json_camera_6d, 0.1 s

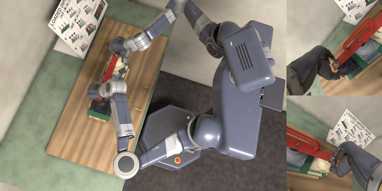R -136 -212 1276, -10 32 94, -88 -47 6, 8, tips 17 30 107, 18 63 109, 7 44 65, -10 43 57, -22 42 52. L -210 2 1184, -4 45 89, 89 42 -17, 24, tips 16 -13 123, 17 -60 119, 6 -43 69, -10 -41 59, -22 -41 53. Base. Camera 1343, 10 -32 -94
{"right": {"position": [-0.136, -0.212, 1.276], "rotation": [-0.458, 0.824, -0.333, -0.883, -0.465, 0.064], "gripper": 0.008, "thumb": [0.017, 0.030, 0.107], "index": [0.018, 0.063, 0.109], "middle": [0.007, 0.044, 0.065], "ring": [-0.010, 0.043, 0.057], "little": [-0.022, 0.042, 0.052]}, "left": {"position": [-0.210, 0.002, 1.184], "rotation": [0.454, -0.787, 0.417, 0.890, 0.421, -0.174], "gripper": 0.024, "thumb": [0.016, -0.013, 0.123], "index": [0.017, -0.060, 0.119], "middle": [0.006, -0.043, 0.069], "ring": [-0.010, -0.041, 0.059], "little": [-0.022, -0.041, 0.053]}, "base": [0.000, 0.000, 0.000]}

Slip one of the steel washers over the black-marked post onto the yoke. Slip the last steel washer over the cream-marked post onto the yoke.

{"right": {"position": [-0.136, -0.212, 1.277], "rotation": [-0.458, 0.825, -0.332, -0.884, -0.463, 0.067], "gripper": 0.002, "thumb": [0.017, 0.033, 0.105], "index": [0.019, 0.057, 0.106], "middle": [0.007, 0.044, 0.065], "ring": [-0.011, 0.042, 0.057], "little": [-0.021, 0.041, 0.052]}, "left": {"position": [-0.210, 0.010, 1.197], "rotation": [0.453, -0.785, 0.423, 0.891, 0.410, -0.194], "gripper": 0.066, "thumb": [0.016, 0.010, 0.124], "index": [0.014, -0.103, 0.124], "middle": [0.006, -0.042, 0.073], "ring": [-0.010, -0.041, 0.063], "little": [-0.022, -0.040, 0.057]}, "base": [0.000, 0.000, 0.000]}
